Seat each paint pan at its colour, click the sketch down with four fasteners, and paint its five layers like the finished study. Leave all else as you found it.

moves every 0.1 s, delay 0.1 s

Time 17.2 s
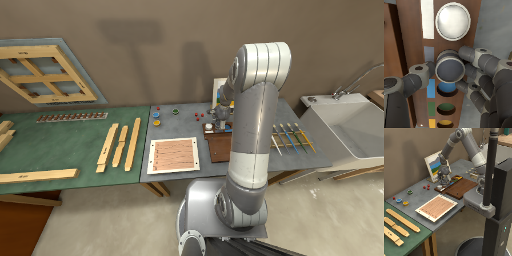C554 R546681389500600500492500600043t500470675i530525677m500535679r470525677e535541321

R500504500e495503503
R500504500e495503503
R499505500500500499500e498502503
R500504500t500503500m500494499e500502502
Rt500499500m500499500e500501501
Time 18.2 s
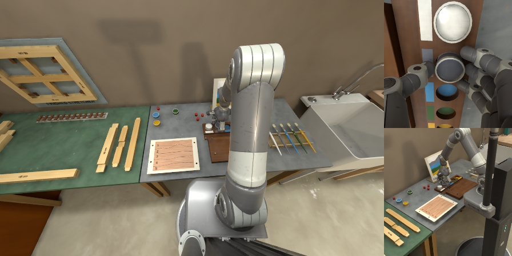C554 R546684389501600500492500600048t500467676i530527677m500538679r470527677e534543322

Ri500511500m500503499r500511500
Ri500507500m500500499r500507500
Rt500497500
Rm500499500
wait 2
R500499500
hold
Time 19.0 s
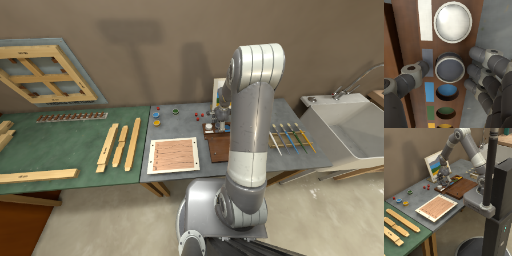C554 R546684389501600500492500600062t500457676i530541678m500542678r470541678e534543322

hold
hold
R500492499
R498484500
R488475505
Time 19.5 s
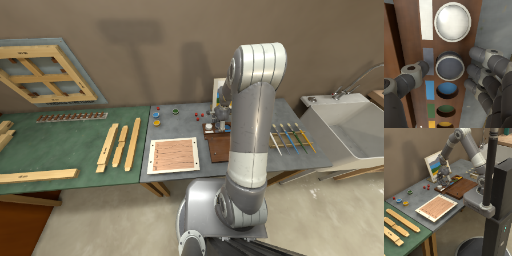C554 R546681389501600500492500600062t500457676i530541678m500542678r470541678e534542321

R475472512t500497500i500503500m500503500r500503500
R460482519
R449495524t500497500i500503500r500503500
R445501527m500501500
R444501527
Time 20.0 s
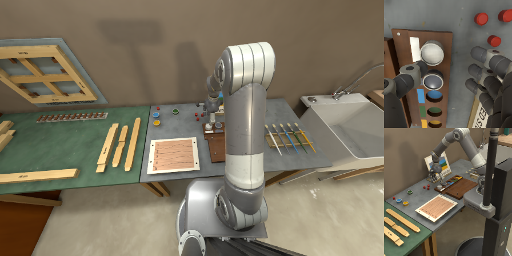C554 R526673398501600500492500600067t500454676i530544678m500544678r470544678e527541320

R444500526
R444500526
R445500526
R445500526
R445500526
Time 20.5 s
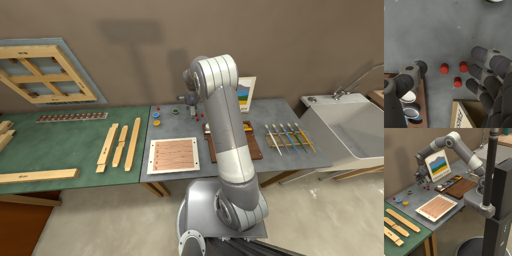C554 R495673413501600499492501600068t500454676i530544678m500544678r470544678e514552329

R445500525
R448501524
R455502522
R471507515
R486510507
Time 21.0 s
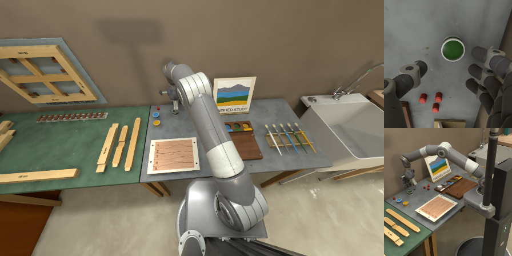C554 R468673425501600499492501600068t500454676i530544678m500544678r470544678e501570338

R496507502
hold
hold
hold
hold
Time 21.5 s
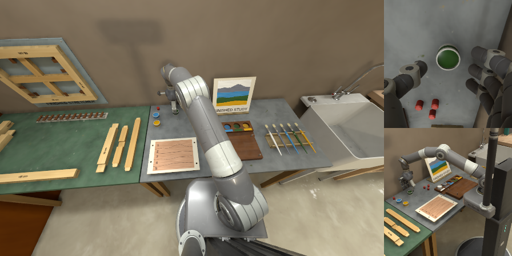C554 R466676426501600500492500600068t500454676i530544678m500544678r470544678e499574339

R500505500t500503500i500496500m500496500r500496500
R500511500i500499500m500499500r500499500
R500518501i500497500m500497500r500497500
R500521501500500501500t500502500i500499500r500499500
R500518500t500505500i500497500m500497500r500497500
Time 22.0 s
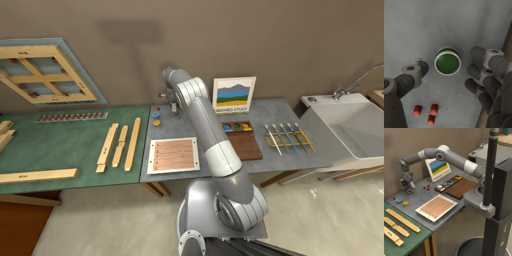C554 R466682427500600500492500600063t500456676i530542678m500542678r470542678e498576340

R500511500t500507500i500493500m500493500r500493500
R500505500t500512500i500488500m500488500r500488500
Rt500512500i500488500m500488500r500488500
Rt500504500i500498500m500498500r500498500
Rt500502499i500501500m500499499r500501500
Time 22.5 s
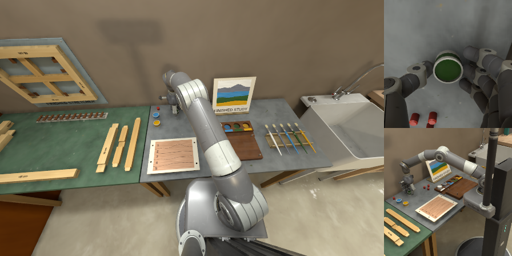C554 R466686427500600500492500600045t500466676i530531678m500533679r470530678e498579342

Rt500505498i500501499m500496498r500501499
R500500500t500507498i500498499m500494498r500498499
R500499500
R500492500t500507499i500497500m500493499r500497500
R501482499m500492499
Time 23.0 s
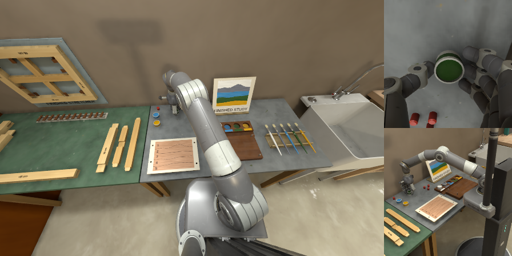C554 R466686427500600500492500600044t500467675i530531677m500535678r470531677e499579342

R508469497m500491499
R517461494t500507499i500498500m500490498r500498500
R535468490i500498500m500489498r500498500
R551483485e520466485
R559494483e523470486
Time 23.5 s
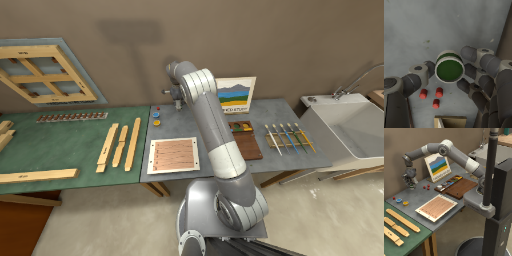C554 R477671424500600501492499600044t500468676i530527677m500535679r470527677e504566337

R558498482
R558499482
R559499482
R559500482
R559500482
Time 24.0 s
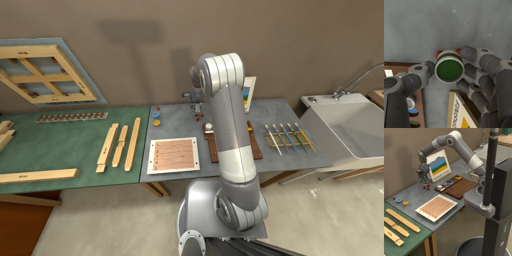C554 R509670414499600501492499600044t500468676i530527677m500535679r470527677e518551329

R559500482t500508498i500499500m500488498r500499500
R559500482
R559500482
R559499482
R559499482
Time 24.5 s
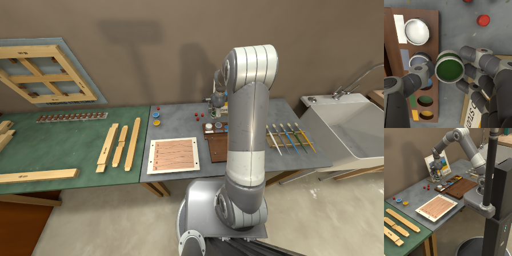C554 R539670405499600500492499600043t500468676i530526677m500535679r470526677e532544324

R559500482
R558500482
R556502483
R547509486
R534518490
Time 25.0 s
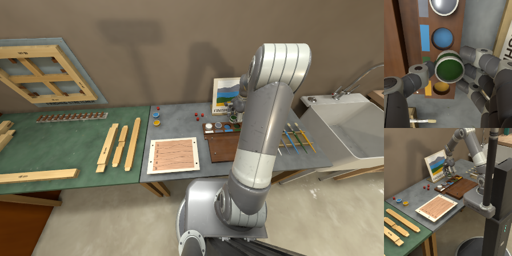C554 R574670394499600500492500600043t500468676i530526677m500535679r470526677e545541320

R518520495
R506518498
R502510499
hold
R500499500
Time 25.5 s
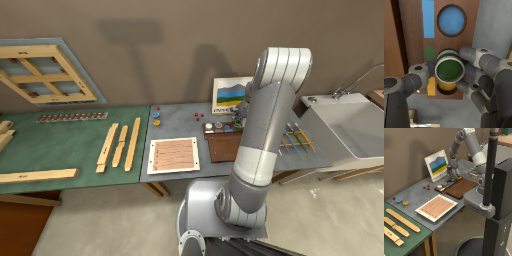C554 R581679392499600500492500600043t500468676i530526677m500535679r470526677e550545324

hold
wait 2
R500500500
R500502501
R500504501
R500505500
